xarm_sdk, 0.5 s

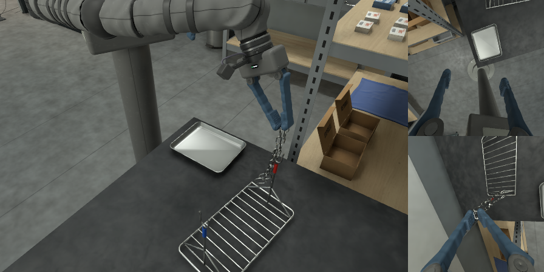R 740 155 290, 49 17 -85, -81 -28 -52, 9. L 380 168 365, 0 0 -100, 0 -100 0, 124. Camera 1127 -221 704, -68 32 -66, 44 90 -1
right.set_servo_cartesian([739.6, 155.3, 289.9, -148.5, 0.0, -71.0])
right.set_gripper_position(60)
left.set_servo_cartesian([380.4, 167.8, 365.0, 179.9, 0.0, 0.1])
left.set_gripper_position(850)

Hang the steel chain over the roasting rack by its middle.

right.set_servo_cartesian([746.2, 145.9, 236.3, -148.0, -0.1, -71.0])
right.set_gripper_position(2)
